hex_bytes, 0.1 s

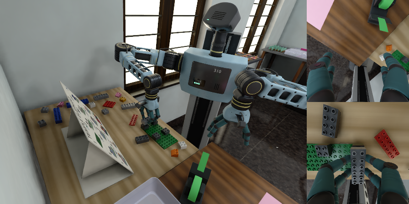R 22 567 738, -1 100 1, -65 -1 76, 25, tips 18 -20 130, 19 21 130, -19 21 131, -19 -21 130. L 318 434 493, 0 100 0, -97 0 25, 112, tips 19 66 131, 19 -66 131, -19 -66 131, -19 66 131. Base. Camera 624, 4 53 85, 100 -8 0

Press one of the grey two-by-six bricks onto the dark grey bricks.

800800800800800800E8D800800800800800800800800800800800800800800800800800800000800800800800800800800800800800800800800800800
